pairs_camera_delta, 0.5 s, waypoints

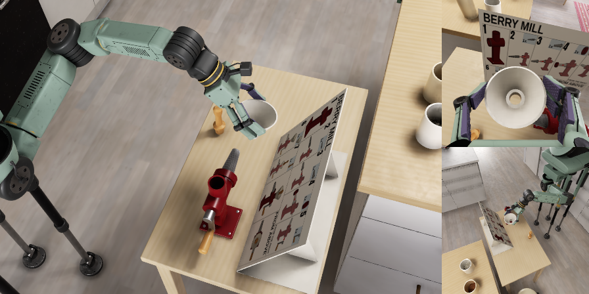R 88 -73 1176, 68 55 49, -15 76 -63, 97. Base. Camera 1178, -5 -57 -82

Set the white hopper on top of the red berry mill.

position x=-76 y=+81 z=-73 rotation rx=+2.3 ry=+12.8 rz=+7.7 grip=-3 | base forward=+0 left=+0 turn_left=+0.0
